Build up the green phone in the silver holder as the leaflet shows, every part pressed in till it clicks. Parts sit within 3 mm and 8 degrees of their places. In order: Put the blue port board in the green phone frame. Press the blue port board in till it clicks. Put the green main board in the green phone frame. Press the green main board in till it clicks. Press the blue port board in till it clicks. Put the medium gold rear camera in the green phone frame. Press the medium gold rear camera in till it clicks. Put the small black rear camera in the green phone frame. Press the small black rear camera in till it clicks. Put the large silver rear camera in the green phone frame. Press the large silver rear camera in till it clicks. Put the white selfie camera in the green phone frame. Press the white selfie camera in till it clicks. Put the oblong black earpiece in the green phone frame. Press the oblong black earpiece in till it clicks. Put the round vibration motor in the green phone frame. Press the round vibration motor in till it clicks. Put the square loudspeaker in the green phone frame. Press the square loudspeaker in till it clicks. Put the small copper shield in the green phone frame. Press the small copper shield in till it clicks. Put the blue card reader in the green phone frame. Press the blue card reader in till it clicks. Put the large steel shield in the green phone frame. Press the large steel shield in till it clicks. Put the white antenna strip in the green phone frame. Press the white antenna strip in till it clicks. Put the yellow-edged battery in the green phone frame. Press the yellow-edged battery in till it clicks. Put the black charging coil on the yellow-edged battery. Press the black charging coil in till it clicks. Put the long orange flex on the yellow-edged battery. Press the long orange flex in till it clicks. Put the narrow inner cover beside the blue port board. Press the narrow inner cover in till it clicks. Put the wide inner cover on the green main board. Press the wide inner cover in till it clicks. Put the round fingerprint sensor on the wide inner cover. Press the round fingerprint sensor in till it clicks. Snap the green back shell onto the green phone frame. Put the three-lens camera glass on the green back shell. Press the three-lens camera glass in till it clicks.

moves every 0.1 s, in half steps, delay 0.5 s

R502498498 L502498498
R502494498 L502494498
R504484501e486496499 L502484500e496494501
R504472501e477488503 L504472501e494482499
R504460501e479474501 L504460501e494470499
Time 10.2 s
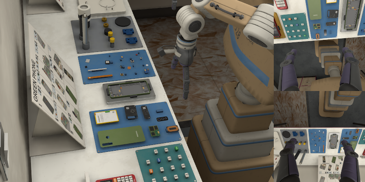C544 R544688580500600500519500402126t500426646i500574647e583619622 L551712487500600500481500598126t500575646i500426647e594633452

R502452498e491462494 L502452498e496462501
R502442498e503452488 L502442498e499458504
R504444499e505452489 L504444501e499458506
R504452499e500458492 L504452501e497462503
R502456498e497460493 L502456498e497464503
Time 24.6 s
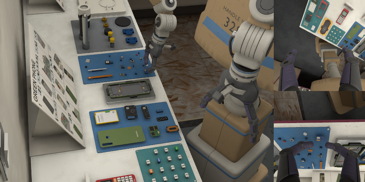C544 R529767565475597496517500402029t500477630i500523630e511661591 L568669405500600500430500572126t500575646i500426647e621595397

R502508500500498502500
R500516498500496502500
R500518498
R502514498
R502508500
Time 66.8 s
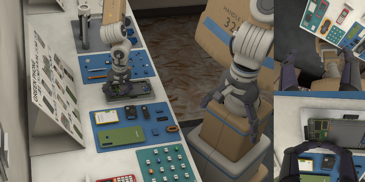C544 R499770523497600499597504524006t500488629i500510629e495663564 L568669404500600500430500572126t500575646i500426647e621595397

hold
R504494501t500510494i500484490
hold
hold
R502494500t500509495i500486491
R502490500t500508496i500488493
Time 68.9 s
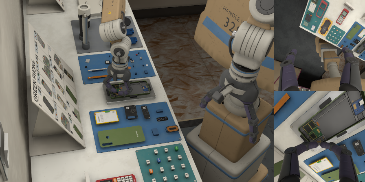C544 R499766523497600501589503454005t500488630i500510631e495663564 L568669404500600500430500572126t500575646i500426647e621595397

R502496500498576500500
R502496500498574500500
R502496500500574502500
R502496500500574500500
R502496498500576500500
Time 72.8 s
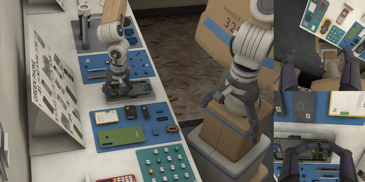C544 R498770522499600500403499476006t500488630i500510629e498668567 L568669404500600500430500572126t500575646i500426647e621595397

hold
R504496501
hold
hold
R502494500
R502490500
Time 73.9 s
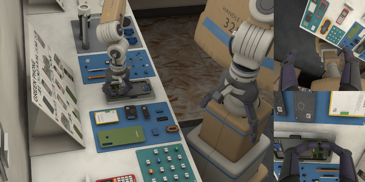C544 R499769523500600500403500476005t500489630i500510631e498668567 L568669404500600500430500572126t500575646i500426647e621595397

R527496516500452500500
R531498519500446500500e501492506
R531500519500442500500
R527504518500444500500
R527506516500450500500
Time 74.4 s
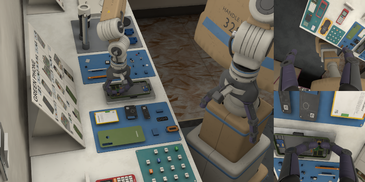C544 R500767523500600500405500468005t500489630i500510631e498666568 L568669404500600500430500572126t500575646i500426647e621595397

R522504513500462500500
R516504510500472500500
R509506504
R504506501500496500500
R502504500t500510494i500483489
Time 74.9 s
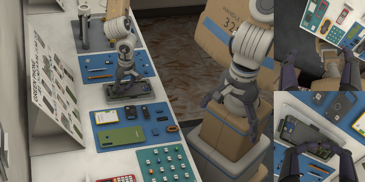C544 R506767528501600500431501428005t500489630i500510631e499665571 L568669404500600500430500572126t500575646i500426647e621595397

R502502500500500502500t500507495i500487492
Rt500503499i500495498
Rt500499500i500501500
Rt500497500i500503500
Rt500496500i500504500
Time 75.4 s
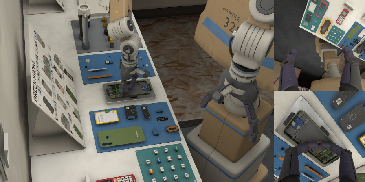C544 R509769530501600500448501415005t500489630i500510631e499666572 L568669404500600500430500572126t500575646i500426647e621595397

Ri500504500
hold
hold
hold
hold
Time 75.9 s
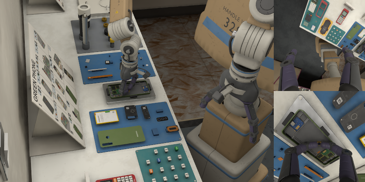C544 R509770530500600500448500415007t500488630i500511631e500666572 L568669404500600500430500572126t500575646i500426647e621595397

R502494500
R502488500
R502482498
R502482498500498500500
R504486501500484500500
R504492501500468500500
R502494500500450500500
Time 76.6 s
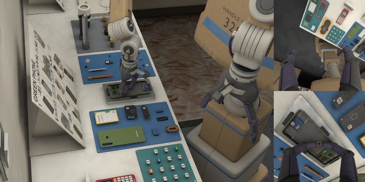C544 R509769530500600500448500415014t500485630i500515631e500666572 L568669404500600500430500572126t500575646i500426647e621595397

R502494500500436500500
R502494500500428500500
R502494498500424500500
R502494498500422500500e494494492
R504494501500422500500
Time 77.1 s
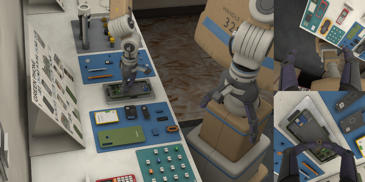C544 R509767530500600500462500407014t500485630i500515631e499664573 L568669404500600500430500572126t500575646i500426647e621595397

R502494500500424502500
R502496500500424502500
R502496500500432500500
R504494501500440500500
R504494501500454500500
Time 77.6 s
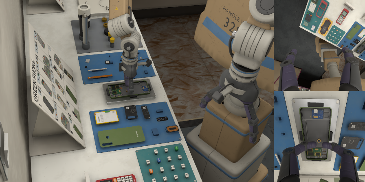C544 R509766530500600500528500404014t500485630i500515631e499663572 L568669404500600500430500572126t500575646i500426647e621595397

R504496501500466500500
R502498500502480500500
R502498500502490500500
R502496498500496500500
hold
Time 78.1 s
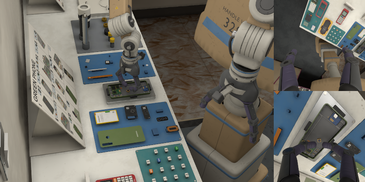C544 R509765530500600500578500437014t500485630i500515631e498662572 L568669404500600500430500572126t500575646i500426647e621595397

hold
hold
hold
R502508500500498502500
R504516501
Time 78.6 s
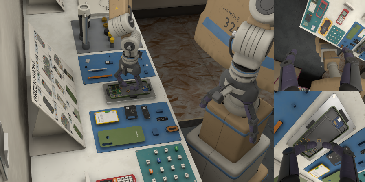C544 R509765530500600500585500448014t500485630i500515631e498662572 L568669404500600500430500572126t500575646i500426647e621595397

R503518503
R502512500
R502508498
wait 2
R502498500
Rt500507500i500495500
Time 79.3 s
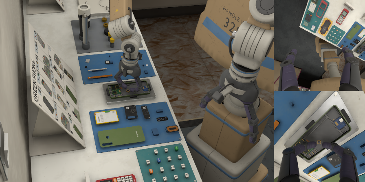C544 R510768530500600500586500449014t500485630i500515631e498664572 L568669404500600500430500572126t500575646i500426647e621595397

R502498500500498500500
Ri500495500
Rt500499499i500499499
Rt500501498i500496497
Rt500502497i500494496
Rt500503498
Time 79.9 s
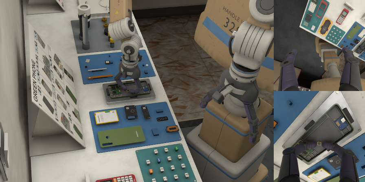C544 R509770530500600500586500449012t500486630i500514631e498665571 L568669404500600500430500572126t500575646i500426647e621595397

Ri500495498
hold
hold
R504488501
R504482501
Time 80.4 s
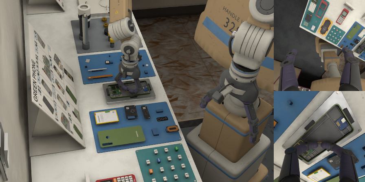C544 R509770530500600500586500449006t500489630i500511630e498664571 L568669404500600500430500572126t500575646i500426647e621595397

R502482500
R500486498
R497488495500488500500
R490490492500474502500
R484492488502462502500e491494484
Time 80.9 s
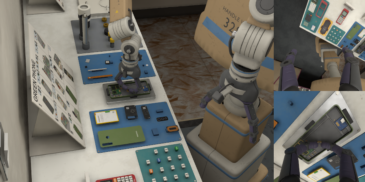C544 R510769530500600500586500450006t500489630i500511631e498664571 L568669404500600500430500572126t500575646i500426647e621595397

R479492485502452502500e488492479
R476492480502444502500
R476494480501442504500
R479496483501448504500
R483500486500456502500
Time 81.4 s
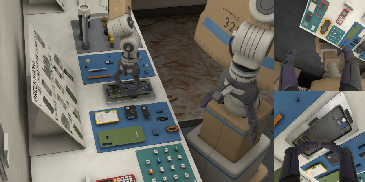C544 R508766529499600500592501460006t500489630i500511631e498663572 L568669404500600500430500572126t500575646i500426647e621595397

R488500489500466502500
R490500492500474502500
R495498495500484502500
R498498498500492502500
hold
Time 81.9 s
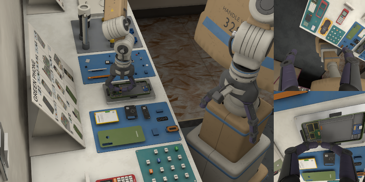C544 R501765524497600500600503507006t500489630i500511631e496662567 L568669404500600500430500572126t500575646i500426647e621595397

hold
R502496500500500500500
hold
hold
hold
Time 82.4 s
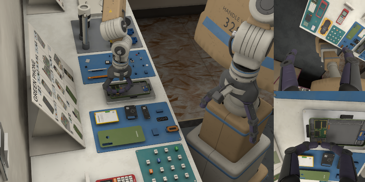C544 R499766523496600499597504524006t500489630i500511631e495662566 L568669404500600500430500572126t500575646i500426647e621595397

hold
R502506498t500505497i500492495
R500512498t500508495i500487492
R500514498t500509494i500486491
R502510500t500510494i500485491
R504506501
R504502501
R502504500
R502508500
R502510500
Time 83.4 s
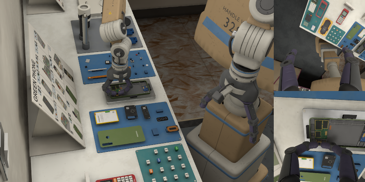C544 R498768522496600499597504524005t500489630i500511630e495663565 L568669404500600500430500572126t500575646i500426647e621595397

R504512501
R504512501
hold
hold
R504504501t500505498i500492497
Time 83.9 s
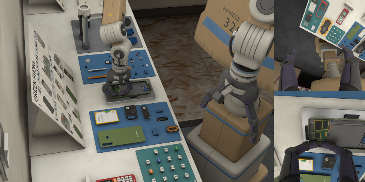C544 R498770522496600499597504524006t500489630i500511630e496664565 L568669404500600500430500572126t500575646i500426647e621595397

R504498501t500500501i500499500
R504494501t500498500i500502500
R504490501
R504484501
R499480504t500499500i500500501
R487480520500498502500t500499501i500500501
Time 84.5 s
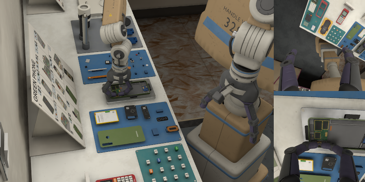C544 R498770522496600499597504524006t500489629i500511629e496664565 L568669404500600500430500572126t500575646i500426647e621595397

R471482539499496504500
R455484562499496506500i500501501
R441484579498496508500
R432486591498494510500
R430490593496494509500
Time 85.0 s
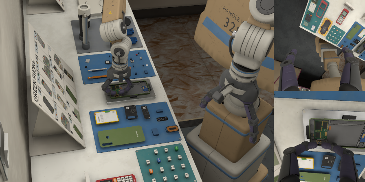C544 R498767523496600499597504524010t500487629i500513630e496663566 L568669404500600500430500572126t500575646i500426647e621595397

R429498597495494511500
R428502594497494512500
R436504584498496510500
R447506572498496508500
R459506554498496508500
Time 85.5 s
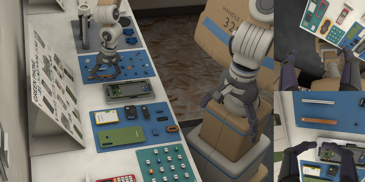C544 R484764542490599497595511528011t500486630i500513631e499655579 L568669405500600500430500572126t500575646i500426647e621595397

R473506539499498506500
R484504525
R493502513500500502500
R499500506
hold
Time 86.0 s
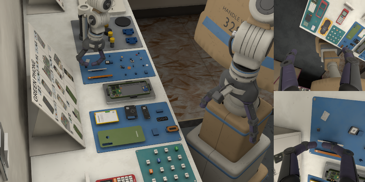C544 R467766564483598494593518532011t500486630i500513631e504650587 L568669404500600500430500572126t500575646i500426647e621595397

hold
hold
hold
R504510499
R505522497
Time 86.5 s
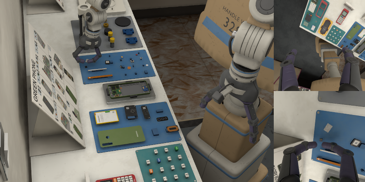C544 R463767568481598493592521533011t500486630i500513631e504651587 L568669404500600500430500572126t500575646i500426647e621595396

R504524499
R502516498
R504510501
R504504501
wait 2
Rt500505500i500496501
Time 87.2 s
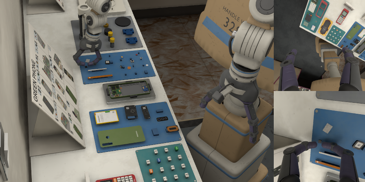C544 R463771568481598493592520533011t500486630i500513631e503654585 L568669404500600500430500572126t500575646i500426647e621595397

hold
Rt500505500i500496500
R500498498t500504500i500495500
Rt500500499i500497499
Rt500502498i500495497
Rt500502497
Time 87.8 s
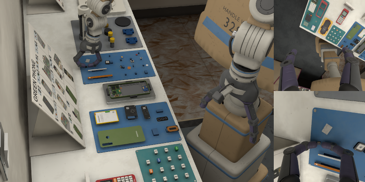C544 R463773568481598493592520533009t500487630i500512630e503655584 L568669404500600500430500572126t500575646i500426647e621595397

Rt500504497i500495497
Ri500495498
hold
hold
R502490500
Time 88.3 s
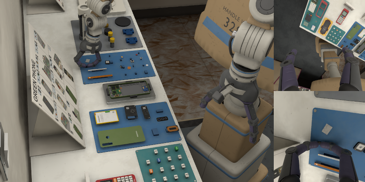C544 R463773568481598493592520533004t500489631i500510631e503655584 L568669404500600500430500572126t500575646i500426647e621595397

R502482500
R502468498
R505458497500502502500
R513462487500514500500
R525476473500528498500
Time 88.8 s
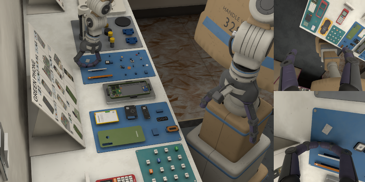C544 R463773568481598493592520533004t500490630i500510630e503655584 L568669404500600500430500572126t500575646i500426647e621595397

R538484457501546496500
R549484445501558494500
R555486437499566494500
R558488435499568494500e479514467
R558490433499568494500
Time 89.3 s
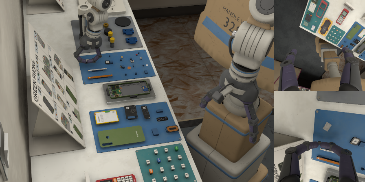C544 R464766567480598494593521529004t500490630i500510631e504650588 L568669404500600500430500572126t500575646i500426647e621595396

R556492435499570494500
R560496433497572493500
R558498435495572495500
R558502435495570495500
R557504437497568495500
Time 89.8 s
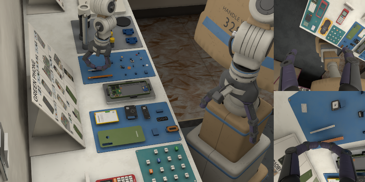C544 R476763553484599503597516480004t500490630i500510631e502651584 L568669404500600500430500572126t500575646i500426647e621595397

R552506442497564495500
R544506450497554497500
R536506465497542497500
R526504475496530499500
R518502484498520500500
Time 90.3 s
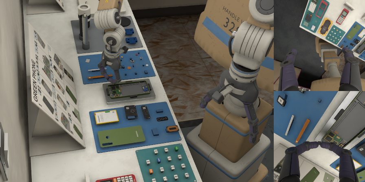C544 R491763536492599507567511426004t500490630i500510631e497658573 L568669404500600500430500572126t500575646i500426647e621595397

R510500490500510500500
R505500497500504500500
R504498499
hold
hold
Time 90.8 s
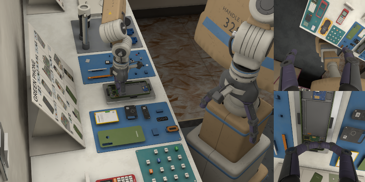C544 R501765524498600507529507405004t500490630i500510631e496665564 L568669404500600500430500572126t500575646i500426647e621595397

hold
hold
hold
R500504502500502502500
R498510502500504502500
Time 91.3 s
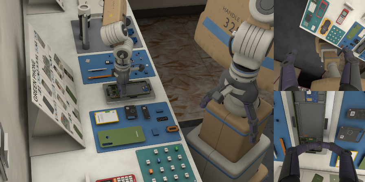C544 R502766523498600507524507403004t500490630i500510631e496666563 L568669404500600500430500572126t500575646i500426647e621595397

R500512502
R502508500498502500500
hold
R502500500t500503499i500496498
Rt500501499i500498499
Rt500499500i500501500
Rt500497499i500504500
Rt500497500
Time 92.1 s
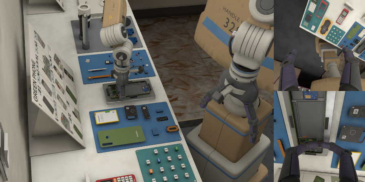C544 R501768523498600506522506403004t500490630i500510631e496667563 L568669404500600500430500572126t500575646i500426647e621595397

hold
hold
R502494498i500502501
R502488498
R502482500
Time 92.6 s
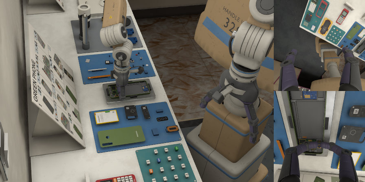C544 R501769523498600506522506403005t500489630i500510630e496667563 L568669404500600500430500572126t500575646i500426647e621595397

R502480500500502500500t500506500i500495500
R500484500496514499500t500505500
R496490499492526498500t500505500i500495500
R496494499490530498500t500504500i500495500
R498496502490526500500i500495500
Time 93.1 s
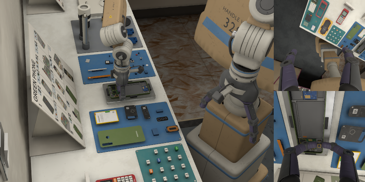C544 R501768523498600506522506403011t500486630i500514631e496667563 L568669404500600500430500572126t500575646i500426647e621595397

R500498500494518501500t500499499i500499499
R500498500496510499500t500502498i500495497
R502498498498504500500
R502496500t500504498i500494497
Rt500502500i500497499
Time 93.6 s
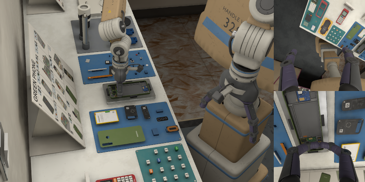C544 R500765523500600501505500400000t500493630i500508631e497665567 L568669404500600500430500572126t500575646i500426647e621595397

hold
hold
R508508502t500502499
R514516503
R512516503t500501498i500497498
R506510499t500501499
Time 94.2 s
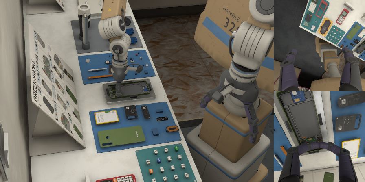C544 R500765523500600498499498400000t500493630i500506630e497664569 L568669404500600500430500572126t500575646i500426647e621595397

R504508501t500501499
R502510500t500502499i500497498
R502512500t500503499i500495498
R502514500t500503500e498504491
hold
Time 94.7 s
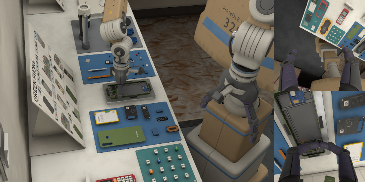C544 R501769523500600498499498400000t500493630i500506630e498666568 L568669404500600500430500572126t500575646i500426647e621595397

hold
hold
R502504502t500502501i500497500
R502498502t500498502i500501502
R502486500t500493502i500507502
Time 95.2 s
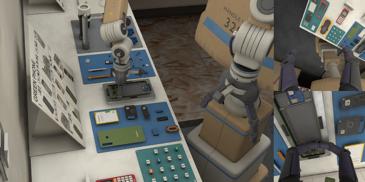C544 R502770523500600498499498400000t500493627i500506628e498666568 L568669404500600500430500572126t500575646i500426647e621595397

R503476503500498500500t500492502i500508502
R507476516500486500500
R510482531498470500500
R512486548498454500500
R513486560496442499500
R515488571496434499500
